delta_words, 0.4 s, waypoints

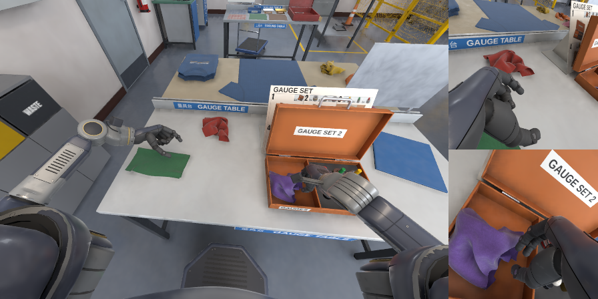R 292 532 250, 0 100 1, 27 -1 96, 21, tips 15 29 124, 24 65 125, 6 65 126, -10 40 66, -21 39 59. L -189 457 369, 72 65 -27, -35 0 -94, 42, tips 15 -8 124, 15 -86 125, 7 -44 74, -10 -40 66, -21 -39 59. Base. Head 5 52. Camera 606, 0 79 61, 100 0 0

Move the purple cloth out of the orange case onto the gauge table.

R left 21 down 25 near 11 cw 4 open 1t500500500i500500500m500500500r500500500l500500499 L right 0 tipaway 0 close 1t500500500i500500500m500500500r500500500l500500500 B500500500
